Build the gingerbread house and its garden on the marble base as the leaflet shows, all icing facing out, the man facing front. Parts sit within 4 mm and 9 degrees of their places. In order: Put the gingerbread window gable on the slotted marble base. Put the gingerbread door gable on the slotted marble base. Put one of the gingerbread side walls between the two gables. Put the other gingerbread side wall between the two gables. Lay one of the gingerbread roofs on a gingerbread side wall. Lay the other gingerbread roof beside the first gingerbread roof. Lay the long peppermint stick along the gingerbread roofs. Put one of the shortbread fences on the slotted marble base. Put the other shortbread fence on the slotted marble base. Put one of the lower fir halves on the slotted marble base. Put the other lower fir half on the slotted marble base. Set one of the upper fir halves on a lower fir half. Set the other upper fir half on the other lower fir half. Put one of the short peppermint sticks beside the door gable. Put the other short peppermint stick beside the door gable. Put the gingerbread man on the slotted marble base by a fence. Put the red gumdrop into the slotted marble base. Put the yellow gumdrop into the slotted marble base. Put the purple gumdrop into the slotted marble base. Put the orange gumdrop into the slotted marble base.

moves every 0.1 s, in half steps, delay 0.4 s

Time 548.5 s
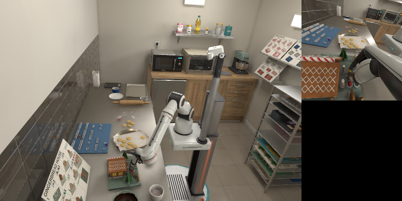C527 R484764509459591504510500599001t522549677i522582679m509562596r486559585l470557577e553652548

Rt500504499r500500501
Rt500501500i500499500r500500501
Rt500499500i500501500r500500499
Rt500498500i500501500r500500499
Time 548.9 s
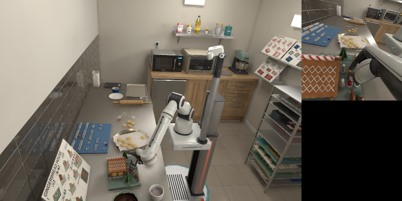C527 R484765509459591504510500599001t522549677i522582679m509562596r486559585l470557577e553652548

Rt500497500i500502500
Rt500497500i500503500
Rt500495500i499504499
Rt500494500i499504499
Rt500494501i499502500
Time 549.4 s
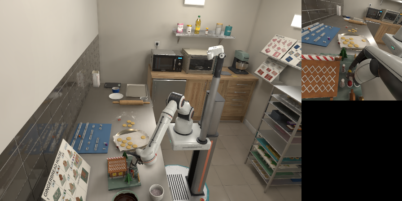C527 R484765509459591504510500599003t522549677i522583679m509562596r486559585l470557577e553652548

Rt500495501
R501496503t500495501
R501478503t499502499i501497499m499500509r500498509l500498507
R500456504t498503500i500499500m499500508r500499507l500499506
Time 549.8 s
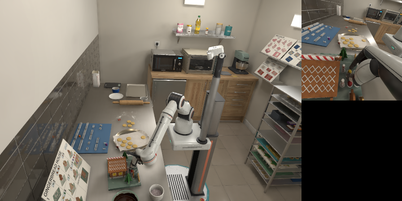C527 R484765509460591504510500599008t523546676i522587678m509562596r486559585l470557577e553652548

R498434516t499504500m499500507r500499506l500499505
R492424531500502500500m500500503r500500502l501500502
R477426547500506500500
R460440557499510497500
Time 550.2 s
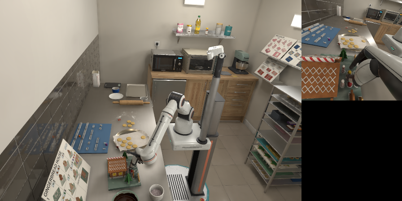C527 R484762509460591504510500599009t522544677i522586678m509561600r486557589l470556581e553651549

R437460565500518496500
R421480569500524494500
R414498569500528494500
R411506568499528493500
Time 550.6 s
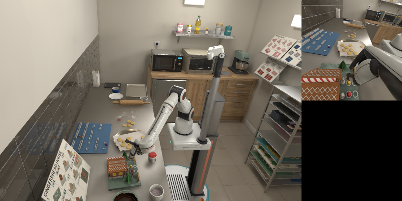C527 R480747516460592505513501599007t521546677i522587679m509561605r486557593l470555584e555643556

R412512568499528493500
R414514569498526495500
R416518570497524497500
R419520573497522497500
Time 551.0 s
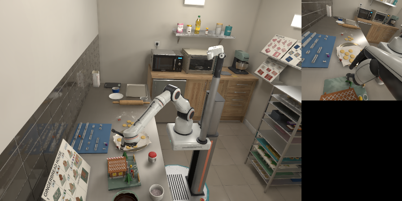C527 R461744533468594511533500594007t521546677i522587679m509562605r486557593l470555584e542647562

R426526578498518499500
R433530577498514499500
R451528564
R467524551499502502500
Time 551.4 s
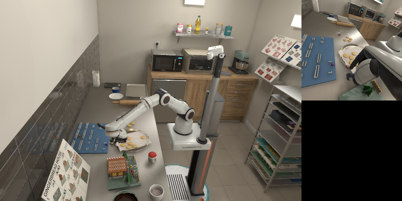C527 R445747546475596514549500587007t521546677i522587679m509562605r486557593l470555585e530655564

R488512525
R499502508
hold
hold
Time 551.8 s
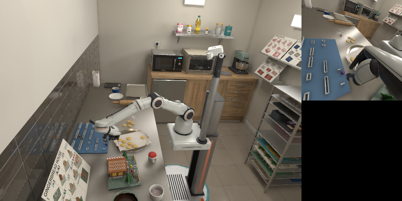C527 R431755562478596515556500583007t521546677i522587679m509562605r486557593l470555585e518666570

hold
hold
hold
R503498503
